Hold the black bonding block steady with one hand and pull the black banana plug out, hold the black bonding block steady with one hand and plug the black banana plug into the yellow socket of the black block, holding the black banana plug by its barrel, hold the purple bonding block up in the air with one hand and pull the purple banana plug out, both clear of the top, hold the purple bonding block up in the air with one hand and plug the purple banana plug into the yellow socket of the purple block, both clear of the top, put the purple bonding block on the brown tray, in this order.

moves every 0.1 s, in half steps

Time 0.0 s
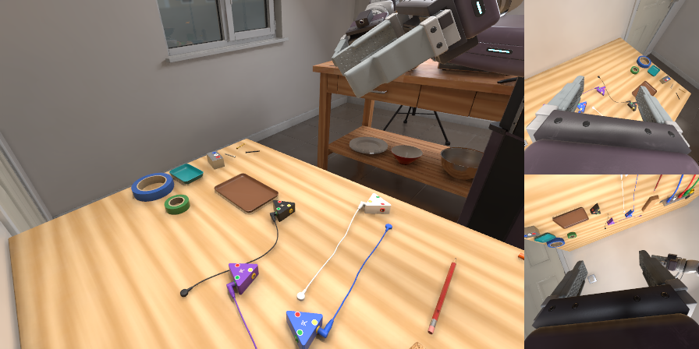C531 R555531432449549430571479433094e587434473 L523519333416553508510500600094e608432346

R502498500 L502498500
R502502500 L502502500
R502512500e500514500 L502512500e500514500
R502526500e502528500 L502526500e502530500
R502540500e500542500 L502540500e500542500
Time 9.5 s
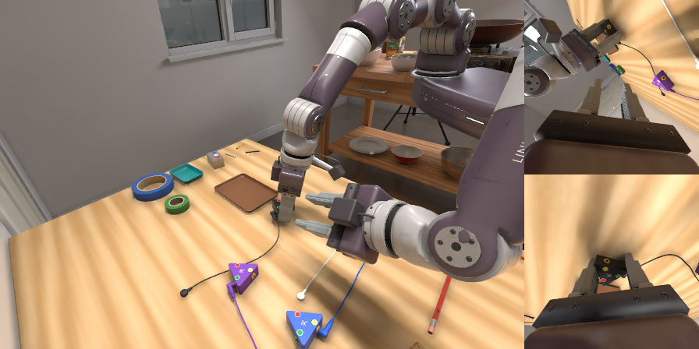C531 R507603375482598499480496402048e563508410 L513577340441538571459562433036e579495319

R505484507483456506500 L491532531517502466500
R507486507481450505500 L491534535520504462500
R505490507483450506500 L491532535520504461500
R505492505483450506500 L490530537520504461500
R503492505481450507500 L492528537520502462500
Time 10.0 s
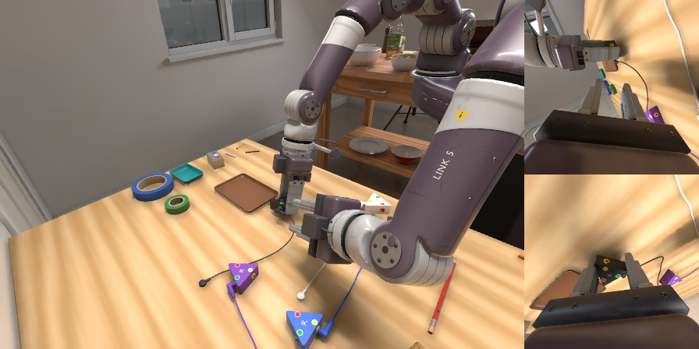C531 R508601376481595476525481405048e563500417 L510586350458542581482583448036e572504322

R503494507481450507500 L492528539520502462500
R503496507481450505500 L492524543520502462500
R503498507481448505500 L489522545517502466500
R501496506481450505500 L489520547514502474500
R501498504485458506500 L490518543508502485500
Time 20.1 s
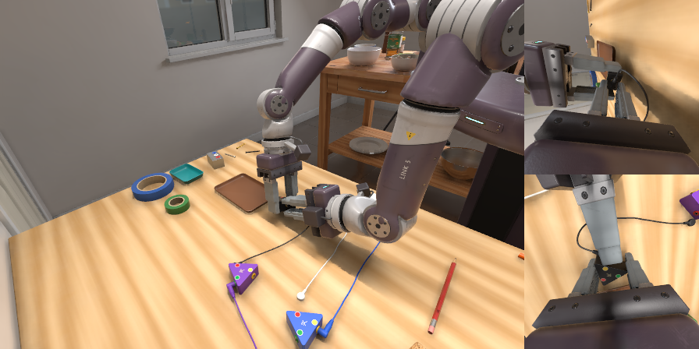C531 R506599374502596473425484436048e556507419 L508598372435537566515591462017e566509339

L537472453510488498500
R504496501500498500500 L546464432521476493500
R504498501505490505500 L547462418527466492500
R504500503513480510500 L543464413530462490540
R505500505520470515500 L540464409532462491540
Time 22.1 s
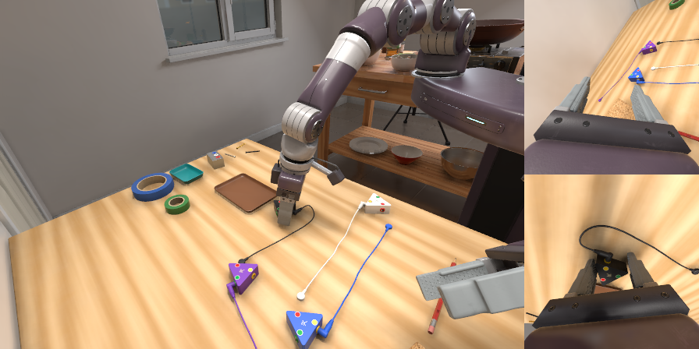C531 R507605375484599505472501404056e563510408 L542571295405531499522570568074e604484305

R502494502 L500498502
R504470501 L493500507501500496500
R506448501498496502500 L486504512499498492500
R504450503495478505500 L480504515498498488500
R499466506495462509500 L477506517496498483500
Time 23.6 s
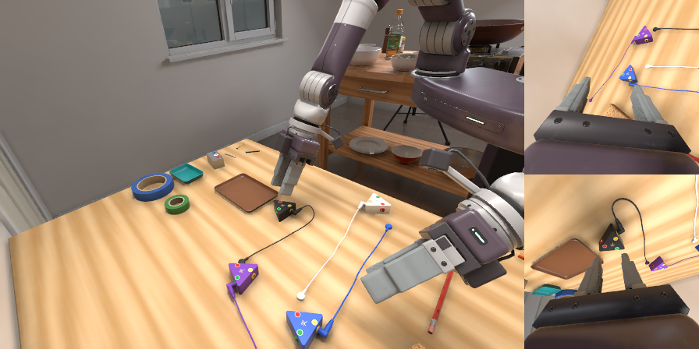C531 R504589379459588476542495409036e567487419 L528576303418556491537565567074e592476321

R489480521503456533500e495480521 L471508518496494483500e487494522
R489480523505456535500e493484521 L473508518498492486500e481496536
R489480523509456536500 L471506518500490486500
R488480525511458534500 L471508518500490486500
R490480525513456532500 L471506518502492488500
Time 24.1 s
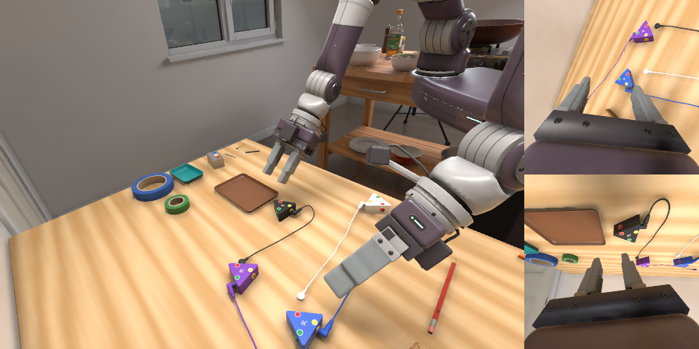C531 R501584385446575462572519434036e567484425 L519578307427567485540560569074e586475330

R490482527513456532500 L473508520504490488500
R490480529513456532500 L471506518504490488500
R490480529513456532500 L471506518504490488500
R490482527513456532500 L473506518506488489500
R490482527511456534500 L473508518508488489500
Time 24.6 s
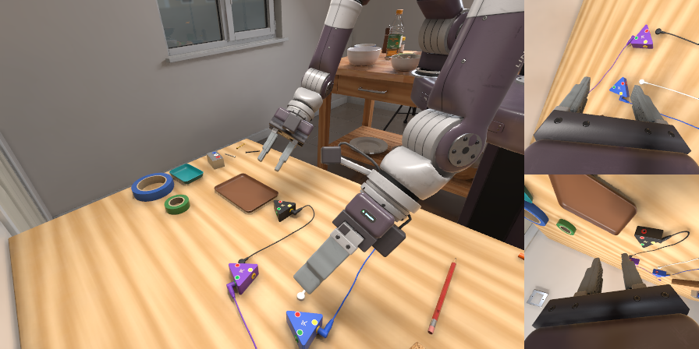C531 R497579392443564449582549471036e564483434 L511581312436575481539552576074e581477336

R490480529509456534500 L473508518508488489500
R490480529509458536500 L477506517508490487500
R490480529509458538500 L482506515508490487500
R490480527507458537500 L484506514508490487500
R492480527504460539500 L484506514510490485500
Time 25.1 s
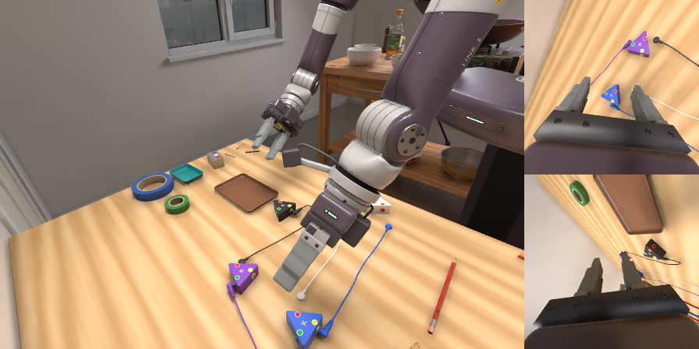C531 R494575399447551432565576507036e560486445 L505583317447583482537541583074e576479340

R492482527504460539500 L484506514508490485500
R492482527504460539500 L482506513506490485500
R492482527504462541500 L480508513508488489500
R492482525504462541500 L478508515511486494500
R494482523504462541500 L475508517514488500500
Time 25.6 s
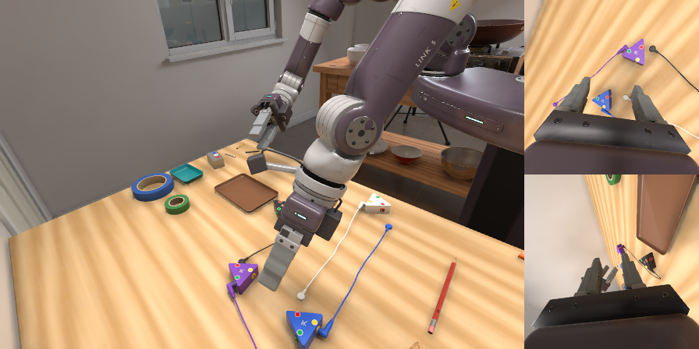C531 R492570406458538417527592528036e556492455 L500586320459590485532529590074e572484342

R495484523504462543500 L475506517514488504500
R495484523504462543500 L475508517515490506500
R495484523504464543500 L475508517515490508500
R497486522504464543500 L476508515515490508500
R497486522506464543500 L476508515515490508500
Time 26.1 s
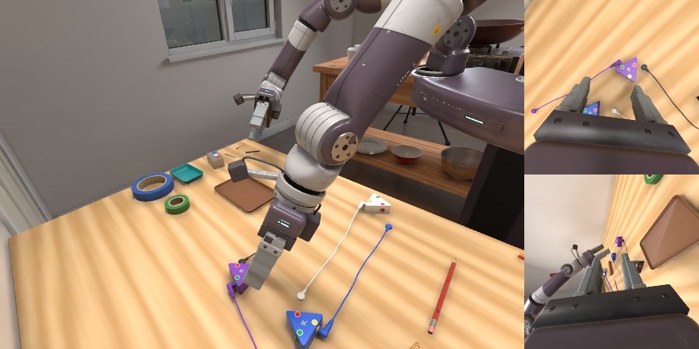C531 R490567412476529407479592534036e552500462 L493589325456590493522518596074e569490342

R495488521508464542500 L478510515515490508500
R493488519508464544500 L478512515515490508500
R495492509506464543500 L478514515515490506500
R496496501506464541500 L480516513515490506500
R499500494505470535500 L486516510514490504500
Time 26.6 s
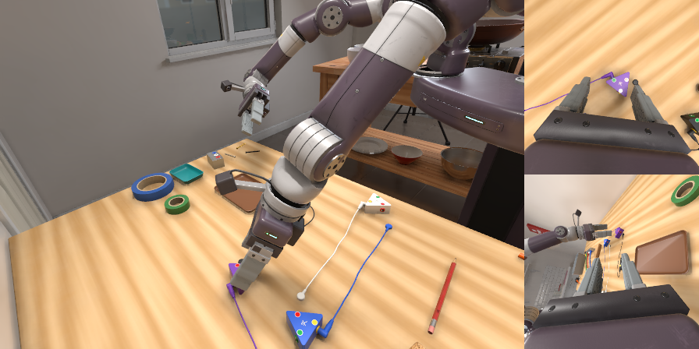C531 R488565416496530405436572526036e548509465 L486593329451587501512505599074e566496342

R501500490504478527500 L495514505510492503500
R503500490502488516500 L500506502506496503500
L502500500
hold
hold
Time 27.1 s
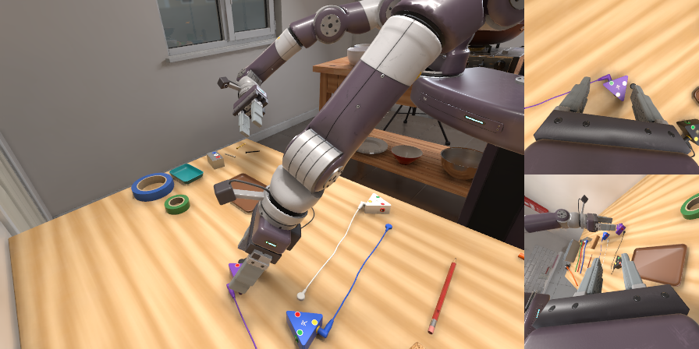C531 R488565414502532405424562519036e547513464 L485595330450586504508500600074e566499341

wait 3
R504498499 L504498499
hold
hold
R502496498
hold
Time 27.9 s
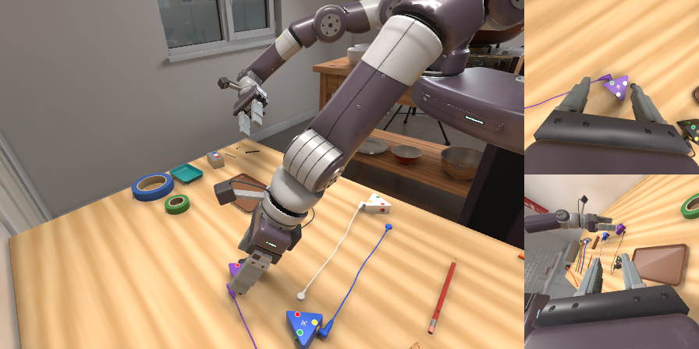C531 R488565414502532405424563519036e547513464 L485595330450586504508500600074e566499341

L503506505500500500482
L506518513500502498500
L506530515
L504536511
L503536505
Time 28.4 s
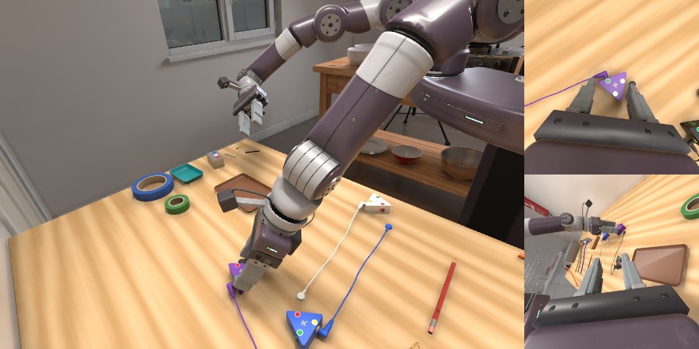C531 R488565414502532405424562519036e547512464 L486601332451587505509500600056e564503342

L502528500
R504498501 L504518499
L504506499
L504500501
hold
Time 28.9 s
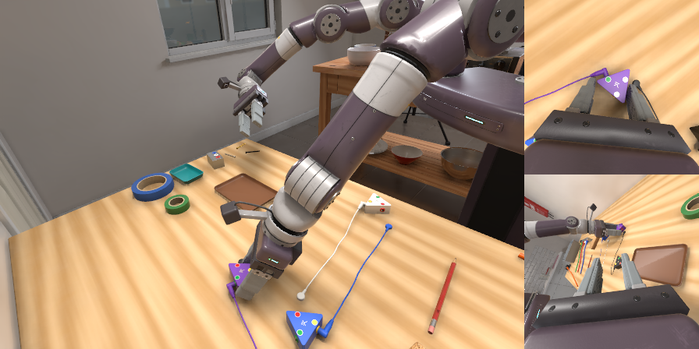C531 R489565414502532405424562519036e547512464 L486605332451587505509500600056e564506342

L502498500500500500460
L502498500500500500460
L502498500500500500460
L504498501500500500490
L504498501500500500490
L504498501500500500490
hold
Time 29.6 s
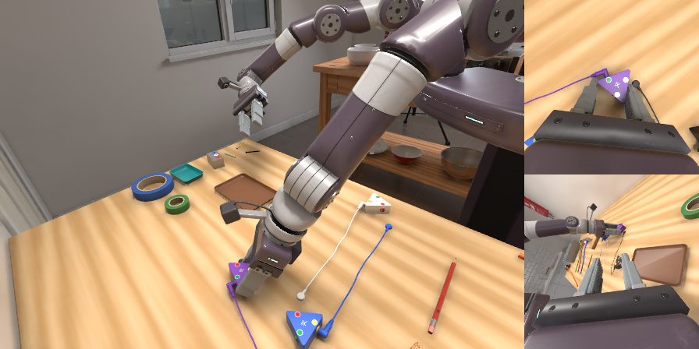C531 R489565414502532405424562519036e547512464 L486605332451587504509500600048e564506342

hold
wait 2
L503474505500502502500
L502448510500504502500
L502424529493518505500
L503418547486534510500
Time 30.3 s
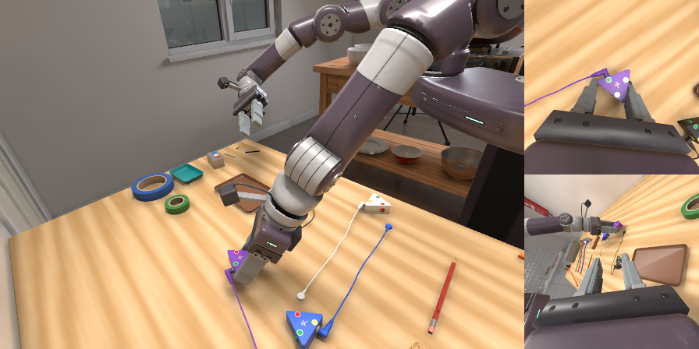C531 R488565414502532405424563519036e547512464 L486596335449586505515502599048e566499344

L504422565482546513500
L503432577480550515500
L502446583480552515500
L500456583480552515500
L500464581480552515500
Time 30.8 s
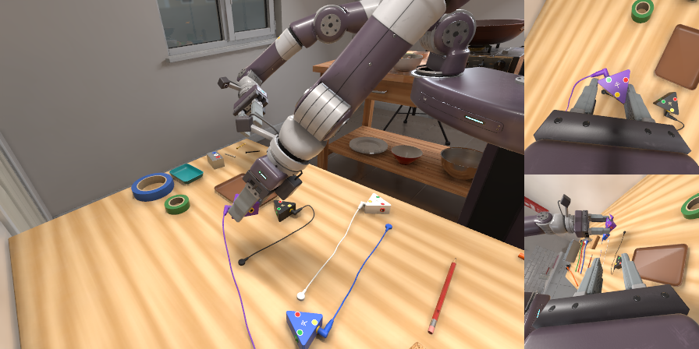C531 R489565414502532405424563519036e547513464 L486580355442580514553524581048e573489353

L501468577480552515500
L502474571480552515500
L500476567480552515500
L501480563480552515500
L499482559480552515500
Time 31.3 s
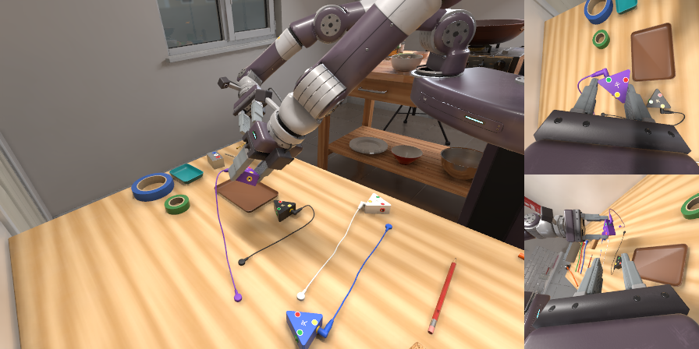C531 R489565414502532405424563519036e547512464 L486574373440575527578546542048e578489359

L500486553480552515500
L501486547480552515500
L500488542480552515500
L500490538480552515500
L501490535480550515500
